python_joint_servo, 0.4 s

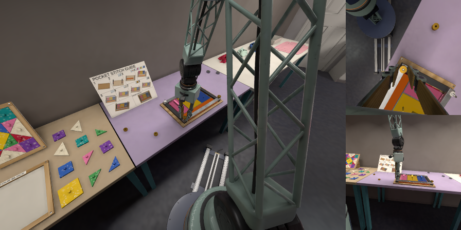R joints 2 30 131 0 19 -137, 588 -15 78, 0 0 -100, 71 71 0, 34. Torso joints 37. Base. Head -13 48. Camera 57 192 705, 66 -15 -74, -23 -97 0
arm.servo_j([0.027, 0.521, 2.285, 0.000, 0.338, -2.384])
arm.gripper.move(0.034)
torso.move(0.037)
base.move(0.000, 0.000, 0.000)
head.move(-0.230, 0.832)

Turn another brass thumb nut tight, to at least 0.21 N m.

arm.servo_j([0.026, 0.521, 2.285, -0.002, 0.338, -2.554])
arm.gripper.move(0.017)
